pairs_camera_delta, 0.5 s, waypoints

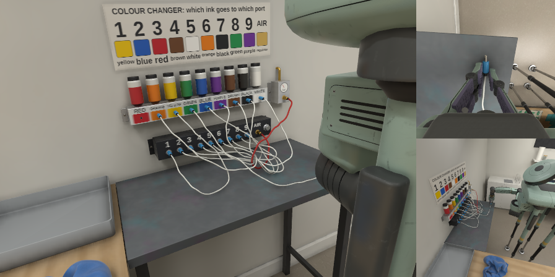R 453 89 831, 19 90 38, 44 27 -86, 12. Base. Camera 416, -8 -94 -33

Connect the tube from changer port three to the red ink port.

position x=-41 y=-180 z=-51 rotation rx=-1.3 ry=-16.9 rz=-6.7 grip=-12 | base forward=+0 left=+0 turn_left=+0.0
